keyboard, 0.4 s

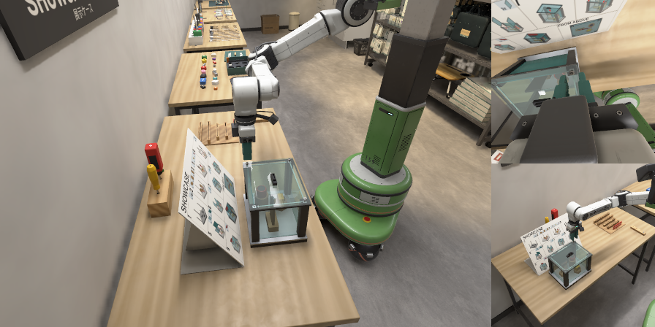R -17 547 783, 0 100 0, -11 0 99, 23. Base. Camera 768, -2 60 80, 100 4 0

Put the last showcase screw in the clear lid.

> w66 z16
